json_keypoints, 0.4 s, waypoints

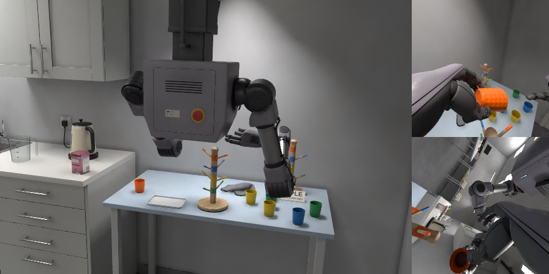R 452 -57 1189, 59 81 1, -80 58 18, 69, tips 15 5 124, 24 89 125, 5 89 125, -11 40 66, -27 38 59. L 567 59 1230, -17 -60 -79, -87 46 -16, 42, tips 15 -19 124, 23 -76 125, 5 -78 125, -12 -42 56, -28 -40 51. Base. Camera -1187 -405 1568, 94 28 -22, 29 -96 3
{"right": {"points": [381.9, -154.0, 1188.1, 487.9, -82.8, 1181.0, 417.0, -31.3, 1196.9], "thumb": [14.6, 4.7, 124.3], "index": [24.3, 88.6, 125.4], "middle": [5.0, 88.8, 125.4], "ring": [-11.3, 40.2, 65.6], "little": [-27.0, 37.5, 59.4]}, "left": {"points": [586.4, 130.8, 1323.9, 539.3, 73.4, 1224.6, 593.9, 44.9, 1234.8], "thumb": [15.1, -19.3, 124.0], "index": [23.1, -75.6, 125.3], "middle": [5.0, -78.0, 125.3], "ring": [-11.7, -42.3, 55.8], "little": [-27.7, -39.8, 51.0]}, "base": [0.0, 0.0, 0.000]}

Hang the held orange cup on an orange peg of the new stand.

{"right": {"points": [382.3, -154.3, 1188.3, 488.3, -83.0, 1181.2, 417.4, -31.6, 1197.1], "thumb": [14.7, 4.0, 124.3], "index": [24.4, 88.4, 125.4], "middle": [5.0, 88.9, 125.4], "ring": [-11.5, 40.6, 65.9], "little": [-27.0, 37.5, 59.8]}, "left": {"points": [608.2, 250.9, 1243.7, 571.5, 199.4, 1138.9, 613.2, 177.4, 1146.0], "thumb": [16.1, -30.8, 122.0], "index": [22.1, -68.4, 124.3], "middle": [5.0, -72.9, 123.6], "ring": [-11.6, -42.3, 55.7], "little": [-27.4, -39.9, 50.9]}, "base": [0.4, -0.5, 0.000]}
